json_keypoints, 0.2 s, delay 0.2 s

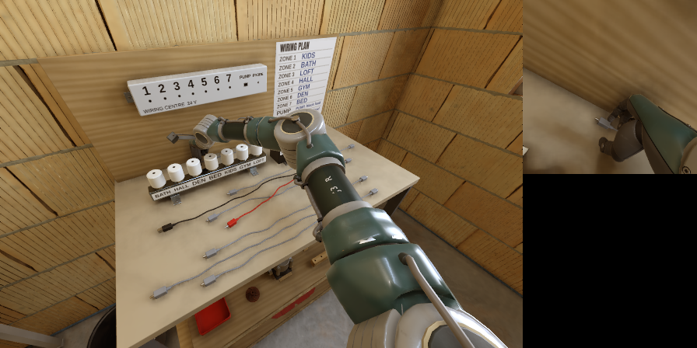R 784 -170 21, 6 17 -98, 99 -9 5, 19, tips 15 24 123, 15 72 125, 6 44 69, -10 41 61, -22 40 55. Base. Head -33 41. Camera 125 -49 498, 64 -41 -65, -54 -84 0
{"arm": {"points": [775.8, -190.6, 139.5, 764.1, -168.7, 20.5, 802.9, -172.1, 22.5], "thumb": [15.5, 24.1, 123.2], "index": [15.4, 72.4, 124.8], "middle": [5.9, 43.9, 69.3], "ring": [-9.8, 41.1, 61.1], "little": [-21.8, 40.4, 55.4]}, "base": [0.0, 0.0, 0.000], "head": [-0.574, 0.710]}

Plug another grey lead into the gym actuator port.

{"arm": {"points": [772.6, -188.5, 127.0, 769.0, -166.4, 7.8, 805.0, -169.5, 11.6], "thumb": [15.4, 26.5, 123.1], "index": [15.5, 66.6, 124.2], "middle": [5.8, 43.9, 68.7], "ring": [-9.9, 40.8, 61.7], "little": [-21.5, 40.4, 55.3]}, "base": [-0.1, 0.0, 0.000], "head": [-0.572, 0.710]}
